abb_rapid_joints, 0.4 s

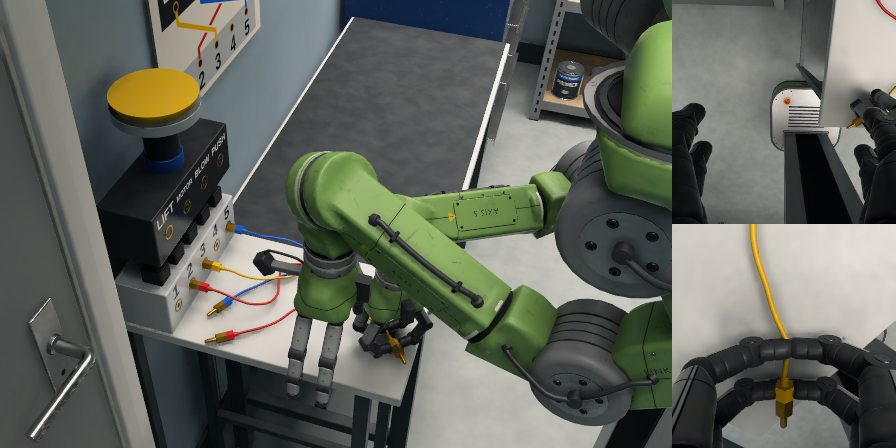R joints -37 -39 56 79 139 120 -46, 312 -27 2, 0 -1 -100, -75 -66 1, 0, tips 19 0 128, 18 10 129, -18 11 128, -18 -9 129. L joints -9 -57 96 78 110 159 -150, 357 152 187, 0 0 -100, 0 -100 0, 126, tips 18 74 147, 18 -74 147, -18 -74 147, -18 74 147. Torso joints 748. Base. Camera 185 722 932, 21 -71 -67, -95 -30 3
T_ROB_R: MoveAbsJ [-36.8,-38.5,56.4,78.8,138.9,119.7,-45.7], vmax, fine, tool0;
T_ROB_R: g_MoveTo 0.0;
T_ROB_R: Set_thumb [18.8,0.3,127.8];
T_ROB_R: Set_index [18.4,9.8,128.6];
T_ROB_R: Set_middle [-18.4,10.8,127.8];
T_ROB_R: Set_ring [-18.4,-9.5,128.6];
T_ROB_L: MoveAbsJ [-9.4,-57.3,95.8,78.2,110.5,158.9,-150.2], vmax, fine, tool0;
T_ROB_L: g_MoveTo 126.1;
T_ROB_L: Set_thumb [18.4,74.0,146.6];
T_ROB_L: Set_index [18.4,-74.1,146.5];
T_ROB_L: Set_middle [-18.4,-74.1,146.5];
T_ROB_L: Set_ring [-18.4,74.1,146.5];
Set_torso [747.8];
Set_base [0.0,0.0,0.0];

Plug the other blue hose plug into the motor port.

T_ROB_R: MoveAbsJ [-35.9,-36.0,54.5,78.4,139.2,119.3,-36.8], vmax, fine, tool0;
T_ROB_R: Set_thumb [18.2,16.2,113.4];
T_ROB_R: Set_index [18.4,-18.0,106.6];
T_ROB_R: Set_middle [-18.4,-16.3,107.6];
T_ROB_R: Set_ring [-18.4,17.9,107.1];
Set_base [0.2,0.0,0.0];
